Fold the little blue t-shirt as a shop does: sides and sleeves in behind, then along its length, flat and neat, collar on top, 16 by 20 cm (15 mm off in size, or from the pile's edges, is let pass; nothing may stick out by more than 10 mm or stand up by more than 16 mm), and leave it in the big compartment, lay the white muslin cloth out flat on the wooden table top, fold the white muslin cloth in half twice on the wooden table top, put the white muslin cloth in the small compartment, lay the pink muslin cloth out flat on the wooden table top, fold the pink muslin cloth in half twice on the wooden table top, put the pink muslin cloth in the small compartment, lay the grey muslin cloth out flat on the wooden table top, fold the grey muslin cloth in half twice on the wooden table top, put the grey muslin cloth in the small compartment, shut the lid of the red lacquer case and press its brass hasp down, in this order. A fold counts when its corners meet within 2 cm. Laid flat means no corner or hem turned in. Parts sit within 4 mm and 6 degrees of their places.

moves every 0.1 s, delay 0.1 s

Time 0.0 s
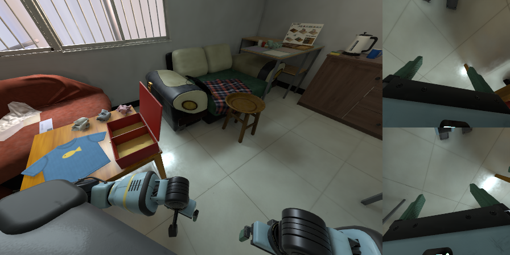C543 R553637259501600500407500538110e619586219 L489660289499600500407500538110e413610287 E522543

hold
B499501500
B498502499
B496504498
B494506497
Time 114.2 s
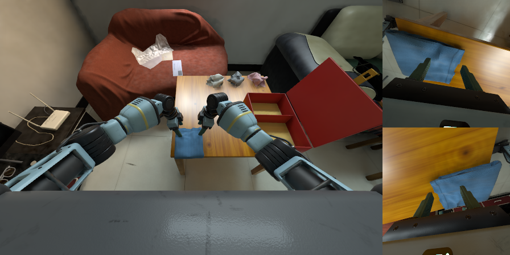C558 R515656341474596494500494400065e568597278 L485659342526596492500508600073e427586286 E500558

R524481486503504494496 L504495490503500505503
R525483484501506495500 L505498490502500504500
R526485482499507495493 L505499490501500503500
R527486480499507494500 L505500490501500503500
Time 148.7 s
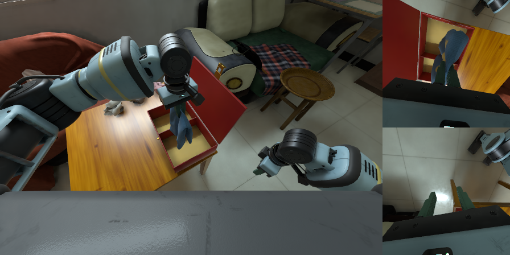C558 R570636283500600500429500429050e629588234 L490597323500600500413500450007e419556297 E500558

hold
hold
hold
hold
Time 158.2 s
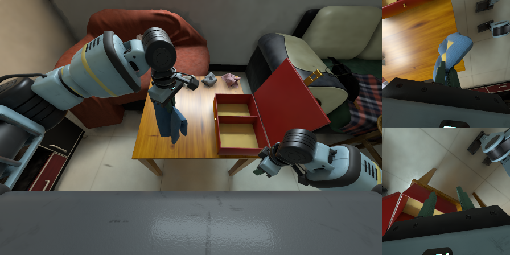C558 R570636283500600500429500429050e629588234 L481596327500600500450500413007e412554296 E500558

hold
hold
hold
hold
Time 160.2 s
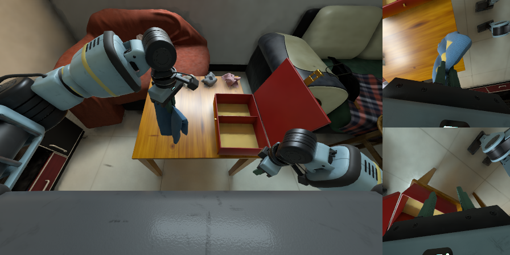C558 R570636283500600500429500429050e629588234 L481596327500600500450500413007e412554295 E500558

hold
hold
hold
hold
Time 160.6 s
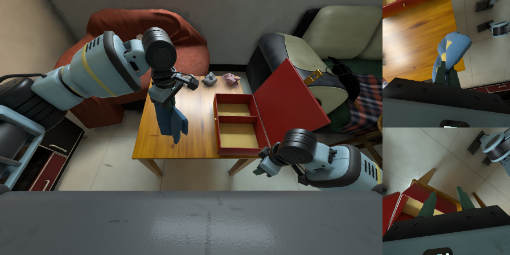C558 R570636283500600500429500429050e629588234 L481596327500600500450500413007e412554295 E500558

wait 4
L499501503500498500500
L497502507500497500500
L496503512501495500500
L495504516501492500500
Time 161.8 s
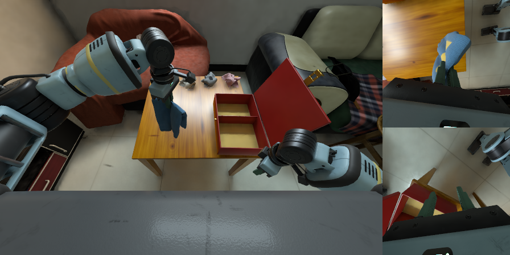C558 R570636283500600500429500429050e629588234 L478599337500600502466502406007e413555296 E500558

L496508517501491499500
L495509517502491500500
L496510516502491500500
L496510515502492500500
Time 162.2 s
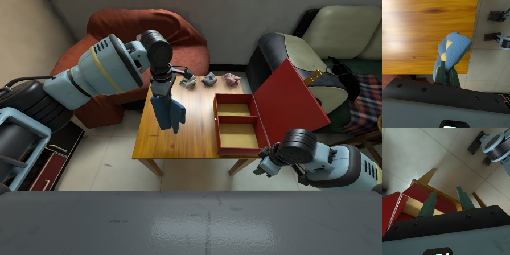C558 R570636283500600500429500429050e629588234 L476603344500600504479504402007e415557296 E500558

L496510515502493500500
L497511515502494500500
L497512515503495499500e503501501
L497513517504496499500
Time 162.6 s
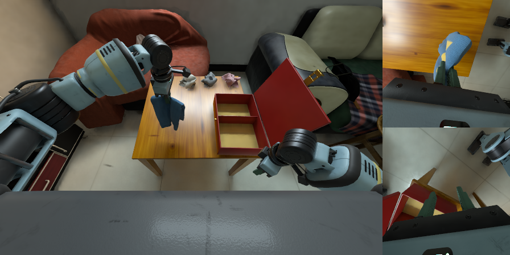C558 R570636283500600500429500429050e629588234 L474608351500600507489507401007e417558296 E500558

L496513517504497500500
L498515515503497500500
L498515514504496499500
L498516512504496499500
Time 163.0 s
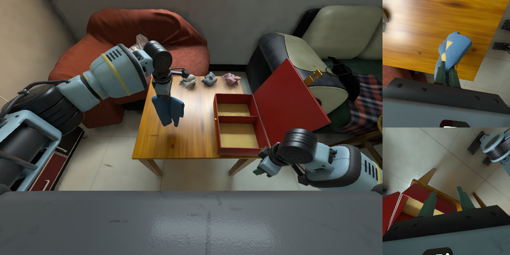C558 R570636283500600500429500429050e629588234 L473614358500599512494512401007e419560296 E500558

L498516510503496500500
L499516507503497500500
L500516501505498499500
L500517496505498499500
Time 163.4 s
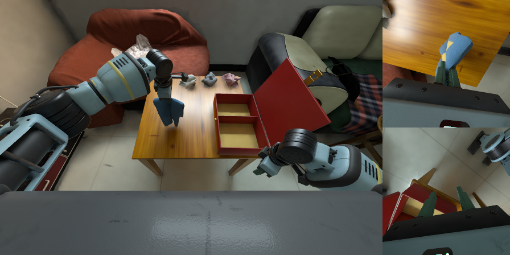C558 R570636283500600500429500429050e629588234 L472621362500599517499517401007e420564295 E500558

L500516491505499500500
L500515488506500500500
L500514486507500500500e484507493
L500513486507500500500
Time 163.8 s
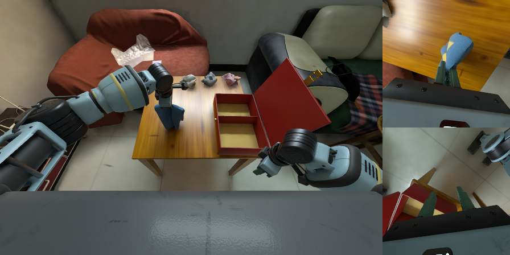C558 R570636283500600500429500429050e629588234 L472629357500597526500526403007e414569292 E500558

L500511485507500500500
L500510483507500500500
L500510482507500500500
L501510482507500499500
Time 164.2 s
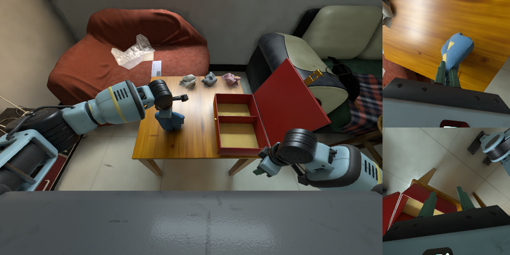C558 R570636283500600500429500429050e629588234 L472633350500593536500536407007e408573288 E500558

L500510483507500499500
L500509483507500500500e491519486
L500510483507500500500e494525483
L500510483507500500500e495525482
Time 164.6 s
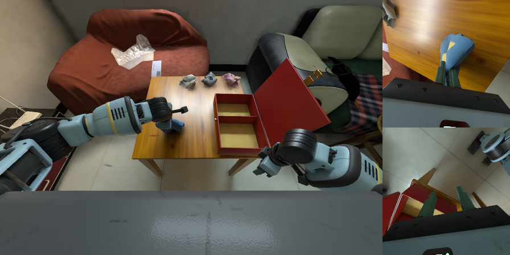C558 R570636283500600500429500429050e629588234 L473638343500589546500546411007e404581282 E500558

L500510483507500500500e496523481
L500510483507500500500e497523480
L500510484507500500500e497523479
L500510483507500500500e498522479
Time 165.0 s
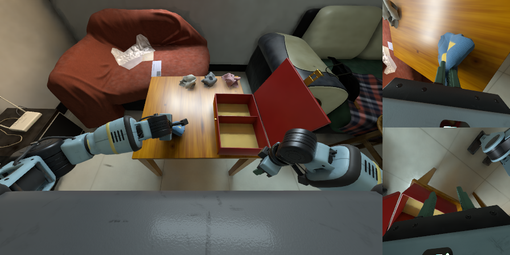C558 R570636283500600500429500429050e629588234 L472642335500584555500555416007e402591273 E500558

L500510483507499500500e499522477
L500510484507499500500e500521476
L501511484507500500500e500521475
L500511484506500500500e500520474
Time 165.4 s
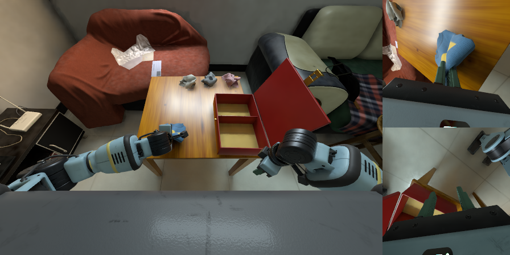C558 R570636283500600500429500429050e629588234 L472647328500578563500563422007e401600263 E500558

L500511484506500500500e501519473
L500511485507500500500e502518473
L500512485507500500500e502517472
L500512485507500500500e503516471
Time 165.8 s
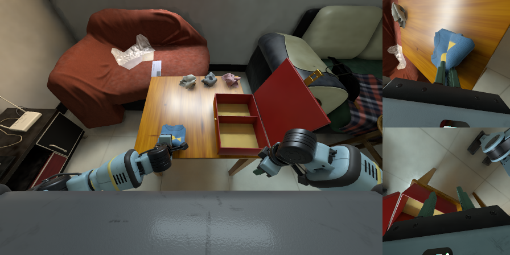C558 R570636283500600500429500429050e629588234 L472652321500572570500570428007e402608251 E500558

L501512485506500500500e504514471
L500513485506500500500e505513470
L500513485506500500500e505512470
L500513485506500500500e506511470
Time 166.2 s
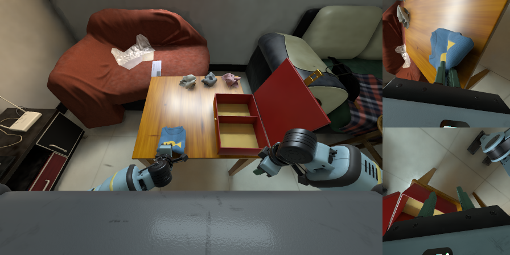C558 R570636283500600500429500429050e629588234 L472658314500565576500576435007e403614238 E500558

L500514486506500500500e507510471
L500514487506500500500e508509471
L500514488505500500500e509507473
L500513489504500500500e509506475
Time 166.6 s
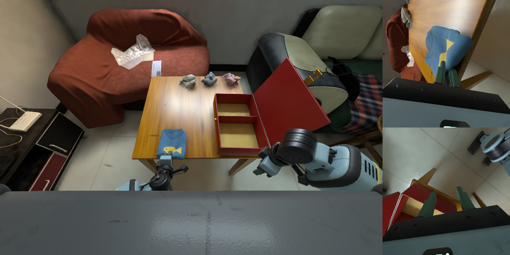C558 R570636283500600500429500429050e629588234 L473664308500558581500581442007e407617225 E500558

L500511492503499500500e508505480
L500508495503499500500e506503487
Le503501493
L500501499
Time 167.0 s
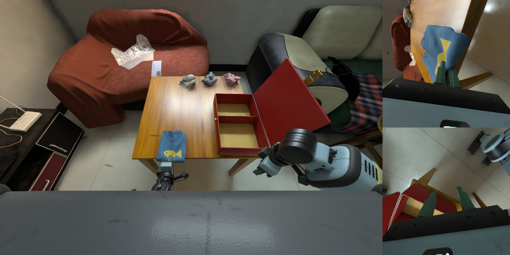C558 R570636283500600500429500429050e629588234 L472668305500554584500584446007e409619219 E500558

hold
hold
hold
L500501500500500500513
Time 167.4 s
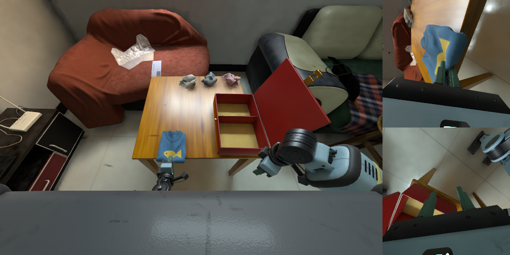C558 R570636283500600500429500429050e629588234 L473668305500554584500584446007e409619219 E500558

L500501500500500500533e503501494
Le505502490
L500501499500500500532
Le504501492
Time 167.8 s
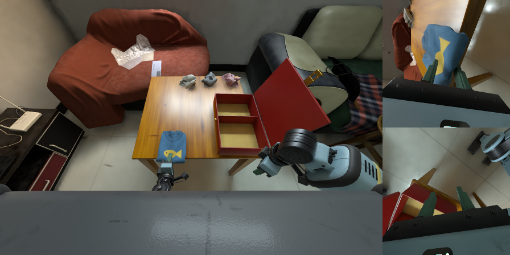C558 R570636283500600500429500429050e629588234 L473668305500554584500584446054e411620216 E500558

L499500499
L499500499e503501494
hold
hold
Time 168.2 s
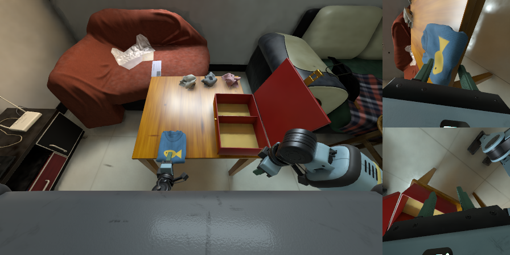C558 R570636283500600500429500429050e629588234 L472669304500554584500584446060e412620214 E500558

hold
hold
R493501501502498500500 L500498494500501502500e502500490
R484502502504496500505 L499496487501502503505e504499479
R473503503506494500500 L499494477502503505500e505498468
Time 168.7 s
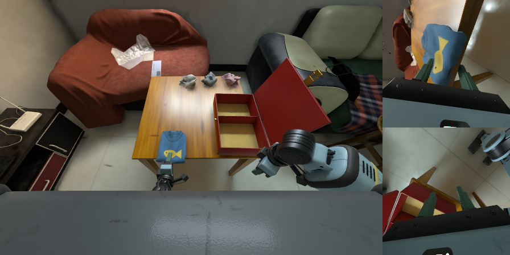C558 R566636283500600503431502427051e627590235 L472668302500554584498584446064e413620209 E500558

R466503505507493501509 L498492471503504507506e504495462
R465504505509492501500 L498493472503504508500e499494469
R468505504509491500500 L497494478503505508500e494494482
R472506503509491500500 L497497486502506510500e494496492
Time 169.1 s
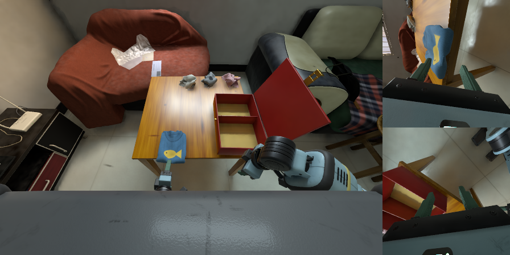C558 R552638285498599515441511420060e618598240 L471665290500551586484585450070e413617197 E500558

R477505502508492500500 L498500493502506513500e496498499
R480505501507492500500 L498500497503506515500e497500503
R482506501507492499503 L498500498502506515500
R483506500507493499500 L499500498502506515500
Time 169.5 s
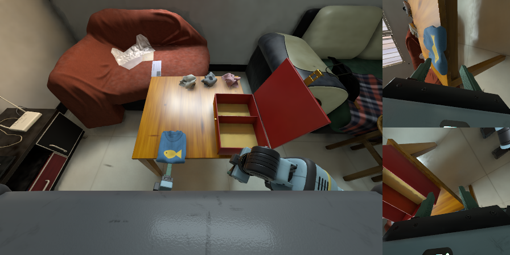C558 R542640286496597526451521415063e613602241 L470664288498548588462581455070e411617197 E500558

R484506501507493500500 L498500498502507515500
R485506501507492500500 L498501498502507515500
R486506501507492499500 L498500498502506514500
R486506500507493499500 L498500498502506515500
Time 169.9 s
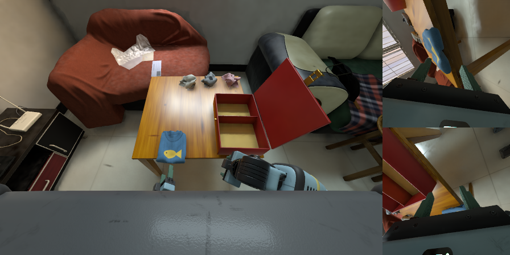C558 R536643286494593535462530413063e610604240 L470664287497544590440571463070e410617198 E500558

R487506500507493499503 L498500498502507515500e495499505
R488507500507492499500 L499500498502507515500
R489507501507492500500 L499500499502506515500
R489506500507493500500 L498501499502506515500
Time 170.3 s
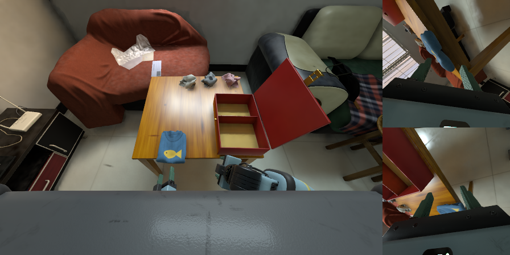C558 R530646287490589544472540413066e609606240 L469665286496540591422556472070e408617199 E500558

R490506500506493499500 L498500499502507514500
R490507501506493499500 L498500499502507514500
R490507501507493499503 L498500500502506515500e495500506
R489506500507492499500 L498500500502506515500
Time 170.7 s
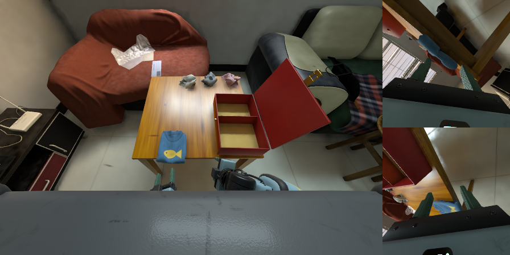C558 R526649287486585552482549415069e608607239 L468664286497537593409538482070e406616201 E500558

R490506500507492500500 L498500499502506515500
R490506501507492500500 L498500499502506515500
R490507500507493499500 L498500500502507515500
R489507500507493499500 L498500500502507514500
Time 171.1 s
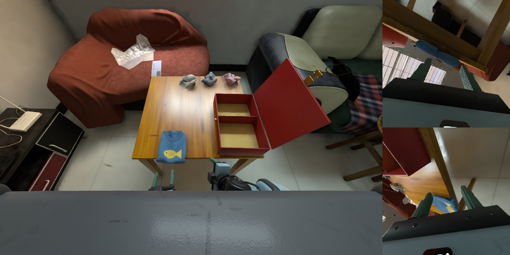C558 R521651287480579558493558419069e607608238 L467664286498533594402516492070e405616202 E500558

R489507500507493499500 L497500500502506514500
R490506501508495500500 L497500500502506515500
R489506500508497500500e494504498 L497501500503505516500
R488506500509499500500 L496501500503505515500
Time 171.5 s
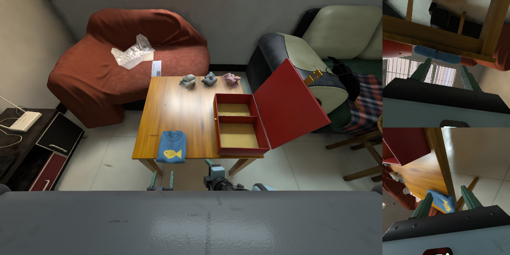C558 R516654287476572565500567426069e605609237 L466665286499529596400493502070e403615203 E500558

R488506500509500500500 L496501500503505515500
R488507499509500500500 L495501500503504515500
R489507500509500500500 L495501500503504515500e496499505
R489507500509500500500 L494501501503504516500
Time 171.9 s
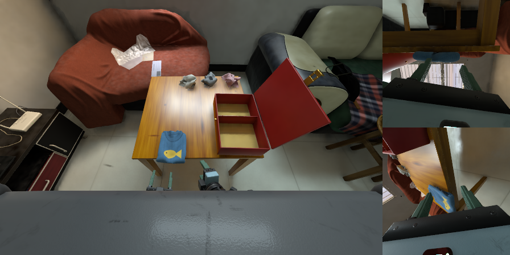C558 R511657287476562575500577436069e599613234 L464665286500525597405470508070e402615205 E500558

R489507500509500500500 L493501501504504516500
R488507500509500500500 L494502501504505515500
R489506500509500500500 L494502501503505515500
R489506501510500500500 L494502501503504515500
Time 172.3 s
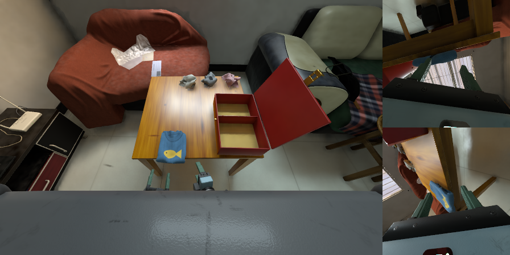C558 R505660287476551583500585448069e594616231 L461666286502520598416448512070e400614206 E500558

R489507500509500500500 L494502501503504515500
R490507500509500500500 L494502501503504516500
R490506500509500500500 L494502501503504516500
R490506500509500500500e486504501 L495503501503505515500
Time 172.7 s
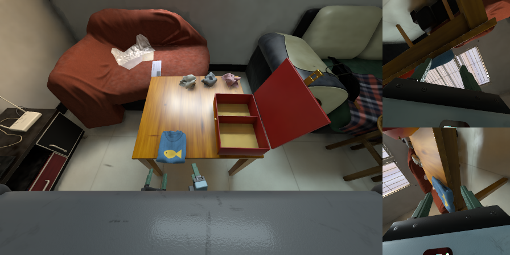C558 R501663287476539589500592460069e587619229 L458666287503516599431429514070e398614207 E500558

R490507500509500500500 L495503501503505515500
R491506501509500500500 L496502501503504515500
R492506500509500500500 L497502501503504515500
R492506500509500500500 L498502501504505515500
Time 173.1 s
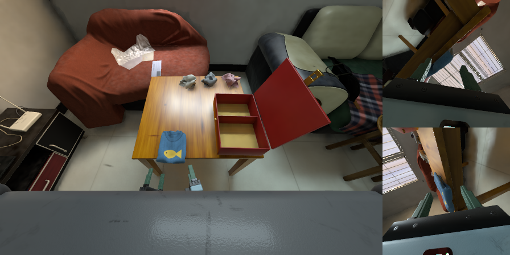C558 R496665287475525594500596474069e581621229 L456668287507513599451414515070e397613208 E500558

R492506501509501500500 L498503502504505515500
R493506501508501500500 L499503503504505515500e497499508
R493506501507500500500 L500503503505506515500
R494506503506500500500 L500503503505506514500
